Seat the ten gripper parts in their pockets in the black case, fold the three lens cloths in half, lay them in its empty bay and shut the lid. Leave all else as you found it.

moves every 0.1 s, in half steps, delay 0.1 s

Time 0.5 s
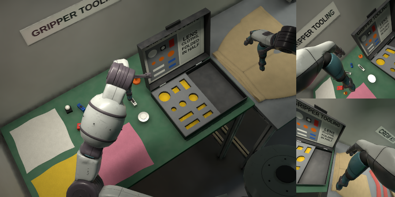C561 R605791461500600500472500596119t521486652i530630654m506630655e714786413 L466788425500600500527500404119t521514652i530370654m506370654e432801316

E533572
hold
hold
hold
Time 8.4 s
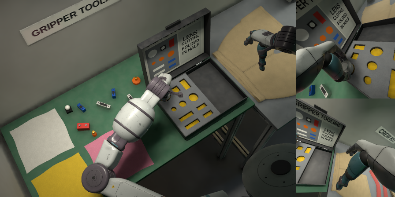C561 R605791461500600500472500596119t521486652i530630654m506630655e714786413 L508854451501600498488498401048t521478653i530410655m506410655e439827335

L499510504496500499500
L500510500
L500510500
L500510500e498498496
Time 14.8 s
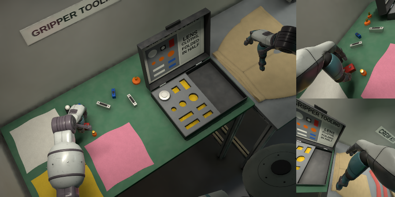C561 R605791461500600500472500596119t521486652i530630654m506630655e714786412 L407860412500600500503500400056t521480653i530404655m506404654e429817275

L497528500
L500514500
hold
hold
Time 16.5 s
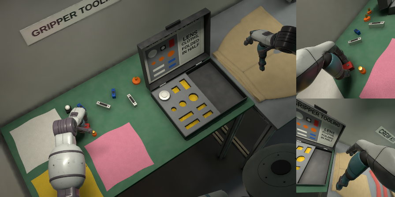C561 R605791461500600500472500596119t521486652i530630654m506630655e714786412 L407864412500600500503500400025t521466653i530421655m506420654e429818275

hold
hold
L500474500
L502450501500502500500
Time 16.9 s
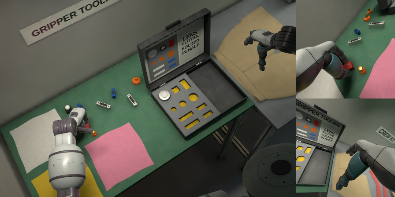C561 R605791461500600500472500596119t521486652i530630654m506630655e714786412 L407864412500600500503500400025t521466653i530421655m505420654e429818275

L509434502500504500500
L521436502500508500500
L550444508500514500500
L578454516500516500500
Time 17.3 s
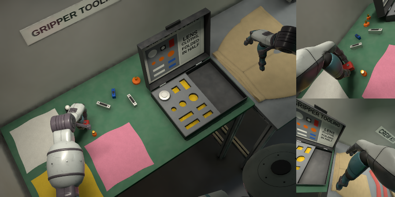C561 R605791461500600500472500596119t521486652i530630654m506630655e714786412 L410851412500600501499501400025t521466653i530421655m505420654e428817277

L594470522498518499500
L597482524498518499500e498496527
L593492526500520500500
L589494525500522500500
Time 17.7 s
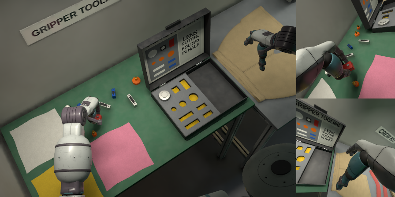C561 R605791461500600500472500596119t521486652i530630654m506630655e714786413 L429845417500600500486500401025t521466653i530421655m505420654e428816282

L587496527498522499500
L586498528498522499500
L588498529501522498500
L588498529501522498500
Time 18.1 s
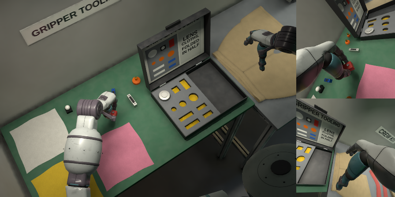C561 R605791461500600500472500596119t521486652i530630654m506630655e714786413 L450844423499600500469500405025t521466653i530421655m505420654e428819291

L589498531500524500500
L588498532498524499500e507508560
L588498535498522499500e508504562
L587498534500522500500e509506560
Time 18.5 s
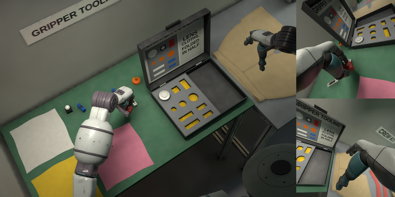C561 R605791461500600500472500596119t521486652i530630654m506630655e714786412 L468844430500600500453500411025t521466653i530421655m505420654e430821303

L588500532500522500500e513510566
L587500534501522498500e514510564
L585498535501520498500e517508567
L585500535500520500500e520510569
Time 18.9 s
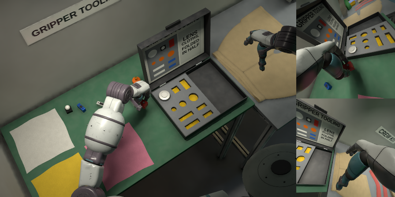C561 R605791461500600500472500596119t521486652i530630654m506630655e714786412 L486844437500600500440500420025t521466653i530421655m505420654e432823316

L584500540500518500500e525510576
L582502543498518499500e526508574
L581502547500516497500e531506578
L581502550501516498500e535506579
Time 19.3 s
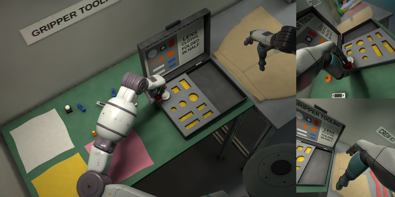C561 R605791461500600500472500596119t521486652i530630654m506630655e714786412 L502844444500600499431499427025t521466653i530421655m505420654e438824332

L578502553502516501500e539506580
L577504554502516501500e544504581
L575506553501516498500e545504577
L574508552501516498500e547504574
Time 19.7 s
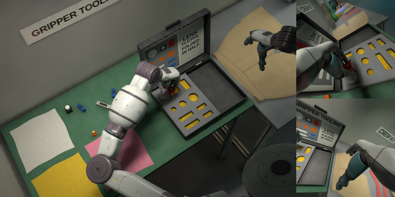C561 R605791460500600500472500596119t521486652i530630654m506630655e714786413 L518845456500600500423500436025t521466653i530421655m505420654e447825349

L568516550500514500500e547506566
L564526546502512501500
L550530537503508500500
L535528524501504498500
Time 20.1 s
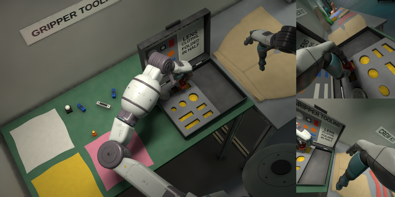C561 R605791461500600500472500596119t521486652i530630654m506630655e714786412 L532849466500600500417500444025t521466653i530421655m505420654e456827361

L517516511
hold
L498498499502500501500
L498498499t502485496m501505499
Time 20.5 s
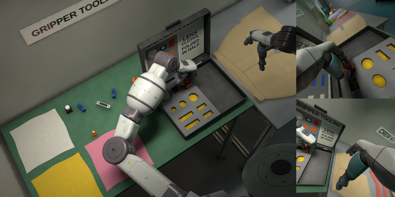C561 R605791461500600500472500596119t521486652i530630654m506630655e714786412 L535852468500600500417500445025t521466653i530421655m505420654e458828363

L499500502
L499504504500498500500
L499508504499496502500
L499510504497496500500
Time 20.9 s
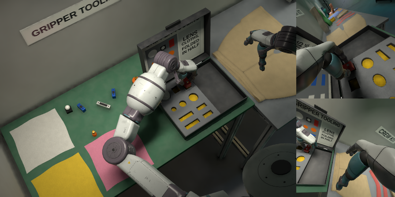C561 R605791461500600500472500596119t521486652i530630654m506630655e714786412 L535853469499600500417499444025t522466653i530421655m506420655e458829363

L500510503
L502510501
L501512498
L501512498
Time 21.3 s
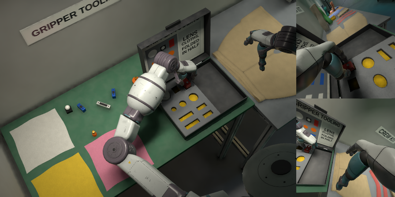C561 R605791461500600500472500596119t521486652i530630654m506630655e714786412 L535855469500600499418499443025t522466653i530421655m506420655e458830363

L500510500
hold
L500502500
hold
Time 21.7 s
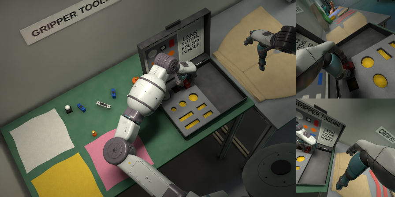C561 R605791461500600500472500596119t521486652i530630654m506630655e714786412 L535857469500600499418499443025t522466653i530421655m506420655e458830363

hold
Lt502490498i499507498m500504499
Lt500498500i500502500m500501500
Lt500501500i500499500m500499500
hold
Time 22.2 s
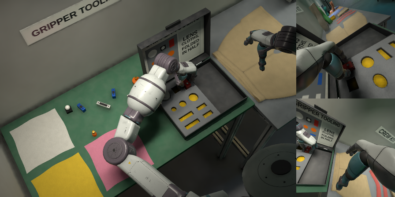C561 R605791461500600500472500596119t521486652i530630654m506630655e714786412 L535857469500600499418499443027t522468654i530420655m506420655e458830363

Lt500500499i500499500m500499500
Lt500501500i500499500m500499500
Lt500503500i500496500m500496500
Lt500507500i500491499m500492499
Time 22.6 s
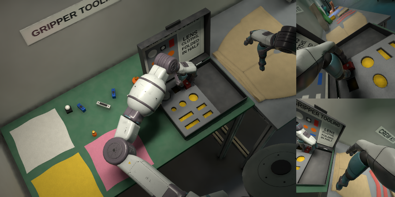C561 R605791461500600500472500596119t521486652i530630654m506630655e714786412 L535857469500600499418499443031t522469653i530418655m506418655e458830363

Lt500505500
Lt500502500
hold
hold
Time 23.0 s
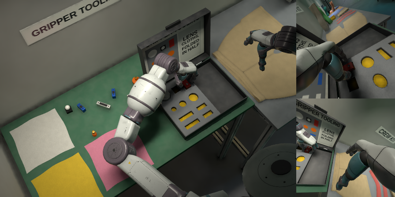C561 R605791461500600500472500596119t521486652i530630654m506630655e714786412 L535857469500600499418499443043t522473653i530410654m506411654e458830363

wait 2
L500476500t500502500i500498500m500498500
L498454499e497470503
L488446490502494501500e488468493
L471458478502488501500e475480474
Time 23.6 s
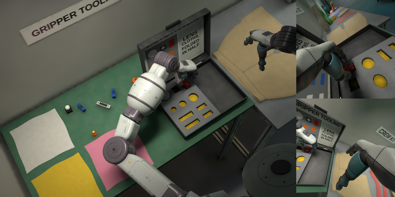C561 R605791461500600500472500596119t521486652i530630654m506630655e714786412 L535851469500600499418499443046t521475653i530409654m506409654e457826363

L444470461500484500500e457488448
L425478447501484498500e446492428
L414486443501484498500e443496418
L415492446501482498500e449496421
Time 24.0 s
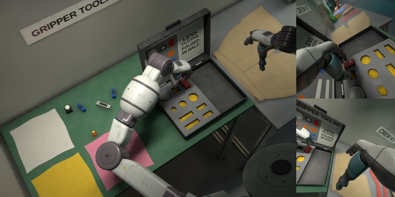C561 R605791461500600500472500596119t521486652i530630654m506630655e714786412 L523845460500600500425500434046t521475653i530408654m506409654e447824349

L418494452500482500500e455494423
L420496456497480500500
L420496459497480500500
L420498459500480500500
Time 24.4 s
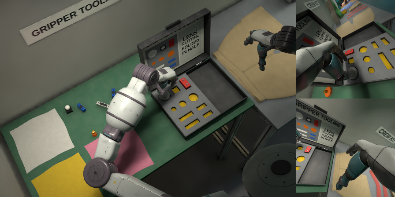C561 R605791461500600500472500596119t521486652i530630654m506630655e714786412 L503843449500600500436500423046t521475653i530408654m506409654e439823334

L419498460500480500500
L419498460500480500500e474488428
L419498463500480500500e477486431
L417498464500480500500e480488434
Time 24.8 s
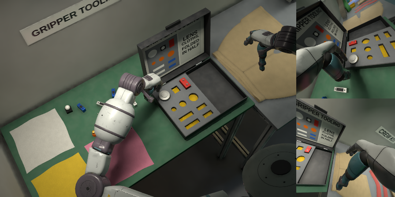C561 R605791460500600500472500596119t521486652i530630654m506630655e714786412 L486843441500600501448501414046t521475653i530408654m506409654e433822318

L416500466497480500500e483492436
L416500469499480502500
L417500472500482500500
L417500474500482500500
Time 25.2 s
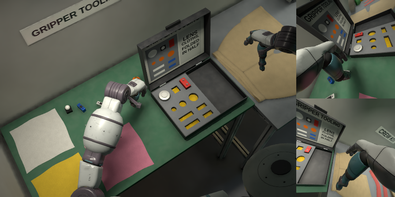C561 R605791461500600500472500596119t521486652i530630654m506630655e714786412 L471843435500600500459500409046t521475653i530408654m506409654e430820306

L415500480500484500500
L414500485499486502500
L411500491499486502500e496490473
L410500495500486500500
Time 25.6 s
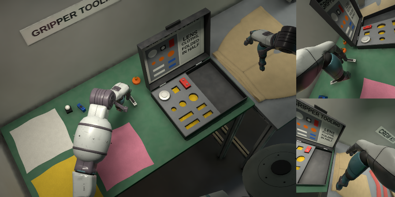C561 R605791460500600500472500596119t521486652i530630654m506630655e714786412 L451843431500600500471500404046t521475653i530408654m506409654e429819298

L409500499500486500500
L409502502502486501500
L408502506500486503500
L408502506500484503500
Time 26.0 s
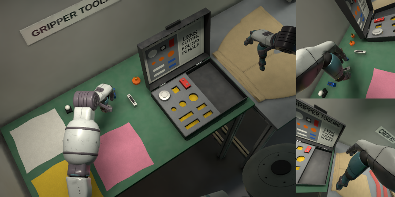C561 R605791460500600500472500596119t521486652i530630654m506630655e714786412 L434843431501600500480500402046t521475653i530408654m506409654e429819297

L409502509499486502500e501494514
L409504509500486500500
L410502510502486501500
L412504512500486503500
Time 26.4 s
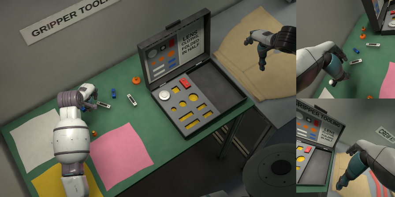C561 R605791461500600500472500596119t521486652i530630654m506630655e714786412 L415844432501600500490500401046t521475653i530408654m506409654e429819300

L413502513500486503500
L414506512500486503500
L417516511500486503500e504496529
L423524514500488503500
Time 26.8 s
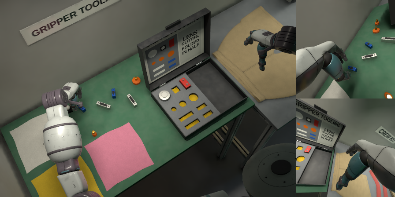C561 R605791461500600500472500596119t521486652i530630654m506630655e714786412 L396845435501600500500500400046t521475653i530408654m506409654e430819307

L437526512500492503500
L458522509502494501500
L478514505
hold
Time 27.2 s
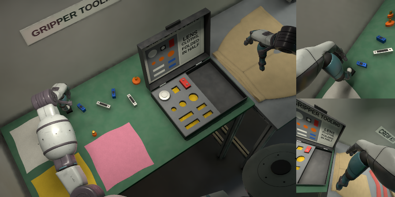C561 R605791461500600500472500596119t521486652i530630654m506630655e714786413 L385850437501600500506500400046t521475653i530408654m506409654e431820312

hold
hold
L502514501
L502528501
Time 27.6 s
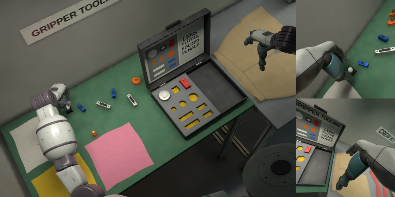C561 R605791460500600500472500596119t521486652i530630654m506630655e714786412 L384851437500600500506500400046t521475653i530408654m506409654e431820312

L500544500
L500550500
L500544500
L500530500
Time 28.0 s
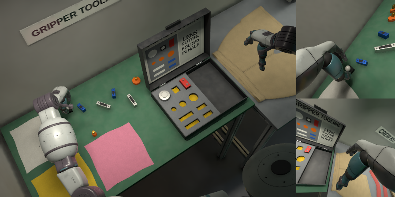C561 R605791461500600500472500596119t521486652i530630654m506630655e714786412 L385859437500600500506500400046t521475653i530408654m506409654e431823310

L500514500
hold
hold
Lt500497500i500501500m500502500
Lt500494500i500504500m500505500
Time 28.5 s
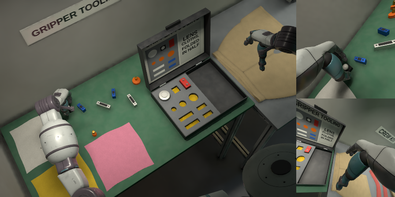C561 R605791461500600500472500596119t521486652i530630654m506630655e714786412 L385862437500600500506500400046t521475653i530408654m506409654e431824310

hold
Lt500495500i500504500m500505500
Lt500496500i500504500m500505500
Lt500496500i500504500m500505500
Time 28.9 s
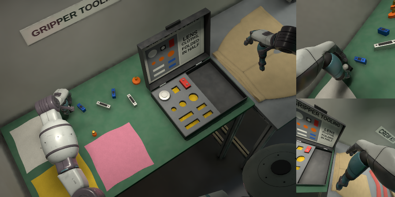C561 R605791461500600500472500596119t521486652i530630654m506630655e714786412 L385862437500600500506500400035t522469653i530413654m506415654e431824310

Lt500496500i500504500m500505500
Lt500496500i500504500m500505500
Lt500496500i500504500m500505500
Lt500496500i500504500m500505500
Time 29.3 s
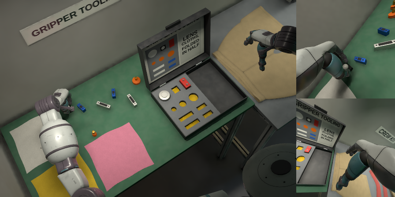C561 R605791461500600500472500596119t521486652i530630654m506630655e714786412 L385862437500600500506500400023t522464653i530419654m506422654e431824310

Lt499495500i500504500m500505500
Lt499500500i500504500m500502500
Li500504500m500500499
Li500505500
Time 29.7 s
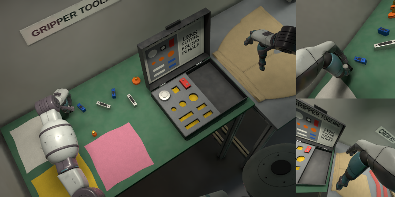C561 R605791460500600500472500596119t521486652i530630654m506630655e714786412 L385862437500600500506500400019t521463654i530423654m506424655e431824310

Li500505500
Lt500495499i500501500m500502500
Lt501491498i500502499m500503500
Lt501489497i499503498m500503499
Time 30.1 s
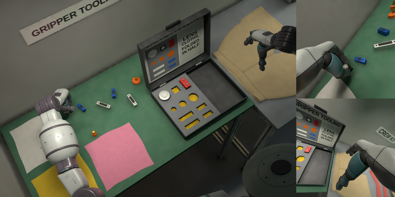C561 R605791461500600500472500596119t521486652i530630654m506630655e714786412 L385862437500600500506500400017t521462654i530425655m506424654e431824310

Lt501492498i499503498m500502499
Li500504499m500503499
hold
hold
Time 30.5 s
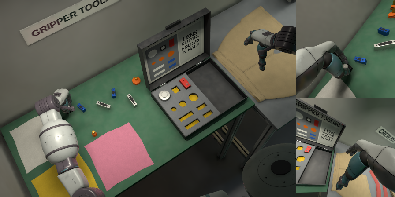C561 R605791461500600500472500596119t521486652i530630654m506630655e714786412 L385862437500600500506500400016t522461653i530424655m506424654e431824310

L500474500
L503450500e499478504
L510434498e497472503
L522436495500498500500
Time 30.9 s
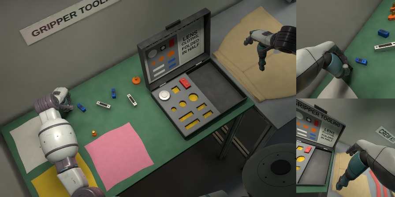C561 R605791461500600500472500596119t521486652i530630654m506630655e714786412 L385854437500600500506500400016t522461653i530425655m506424655e431821310

L554448488
L582460483500498500500
L596472482500498500500t500492498i499505498m500504498
L596480482498498499500t500491498
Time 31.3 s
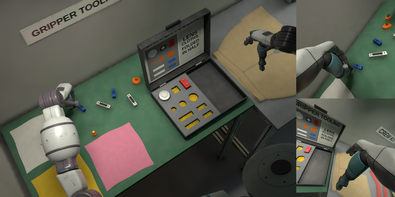C561 R605791461500600500472500596119t521486652i530630654m506630655e714786412 L397845434499600501507501400016t522461653i530425655m506424655e429819302

L595488483498498499500t500490498i499506498e495494462
L594492485e496488465
L594492482500498497500
L595494481m501504499
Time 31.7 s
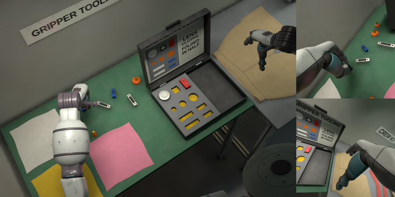C561 R605791461500600500472500596119t521486652i530630654m506630655e714786413 L417843431499600500509500400016t521461653i530425654m505425654e428817295

L594494482
L595496483498498499500
L595496486
L597496487
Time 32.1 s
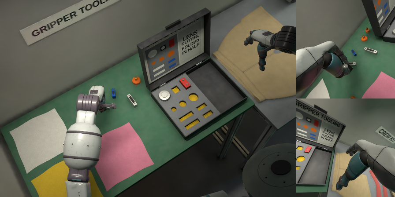C561 R605791460500600500472500596119t521486652i530630654m506630655e714786412 L437841427499600500511500401016t521461654i530425654m506425655e428817291

L596496489500498497500
L595496493e501496514
L592496499e502496523
L591498504500498500500e503498531
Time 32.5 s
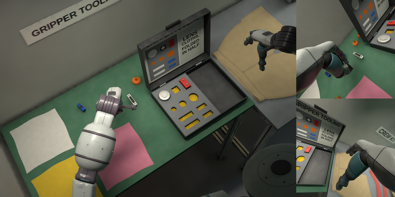C561 R605791460500600500472500596119t521486652i530630654m506630655e714785412 L459840425500600500512500401016t521461654i530425654m506425655e428817293

L592500509e504504542
L589500515e506504552
L587498524498500499500e508504562
L585500530498498499500
